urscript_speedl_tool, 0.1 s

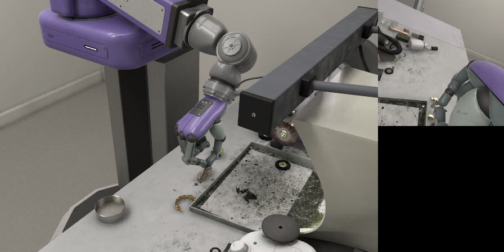R 28 464 600, 10 98 -18, -82 -3 -57, 0, tips 18 37 105, 20 53 102, 7 33 73, -8 29 67, -17 31 59. Camera 541, 0 52 85, 100 0 0

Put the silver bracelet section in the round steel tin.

speedl(in_tool([-0.054, 0.227, -0.004, -0.03, -0.37, 0.46]), a=5)
rq_move(255)
set_thumb([0.000, 0.000, 0.000])
set_index([0.000, 0.000, 0.000])
set_middle([0.000, 0.000, 0.000])
set_ring([0.000, 0.000, 0.000])
set_little([0.000, 0.000, 0.000])
